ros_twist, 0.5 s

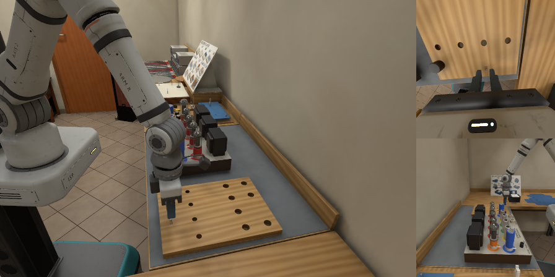R 497 -159 68, 0 0 -100, 26 -97 0, 18. Base. Camera 589 -606 532, 0 88 -48, 100 2 3

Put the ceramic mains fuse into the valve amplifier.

twist: {linear: {x: -0.004, y: -0.003, z: -0.023}, angular: {x: 0.00, y: 0.00, z: 0.00}}
gripper: {position: 0.018}
cmd_vel: {linear: {x: 0.000, y: 0.000}, angular: {z: 0.000}}
